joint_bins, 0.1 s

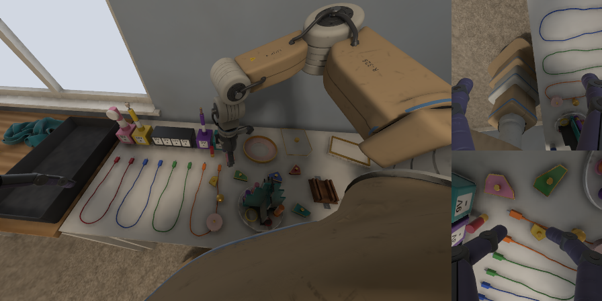R joints 103 24 -112 107 -72 0 4, 386 -204 138, 8 -3 -100, -97 21 -9, 46, tips 0 -32 146, 0 31 147. L joints 141 33 -113 125 -71 37 -41, 309 229 321, 0 0 -100, 76 -65 0, 126, tips 0 75 146, 0 -74 147. Torso joints 526. Base. Head -29 52. Camera 86 -36 609, 54 -30 -79, -48 -88 0

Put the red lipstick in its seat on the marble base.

125 126 131 118 126 124 155 93 128 128 128 128 128 128 128 128 128 128 128 128 128 255 128 128 128 128 128 128 128 128 128 128 128 128
